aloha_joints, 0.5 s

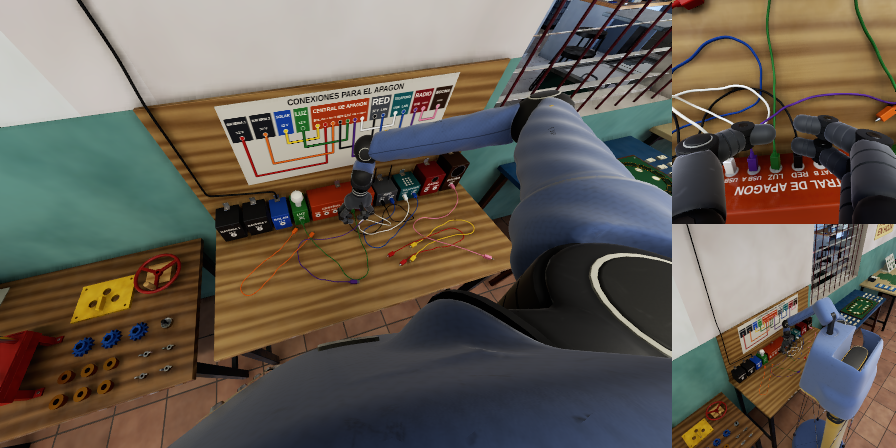R joints 79 52 -105 108 -66 -15 65, 662 -315 81, 3 2 -100, 20 98 3, 19, tips 0 -21 159, 15 20 160, -15 20 160. Torso joints 878. Base. Head -20 54. Camera 126 -33 884, 55 -20 -81, -34 -94 0
[1.371, 0.908, -1.839, 1.885, -1.160, -0.264, 1.141, 0.12, 0.000, -0.021, 0.159, 0.015, 0.020, 0.160, -0.015, 0.020, 0.160, 0.878, 0.000, 0.000, 0.000, -0.349, 0.944]

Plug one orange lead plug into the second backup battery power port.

[1.332, 0.707, -1.806, 1.954, -1.255, -0.329, 1.677, 0.12, 0.000, -0.021, 0.159, 0.015, 0.020, 0.160, -0.015, 0.020, 0.161, 0.878, 0.000, 0.000, 0.000, -0.349, 0.943]
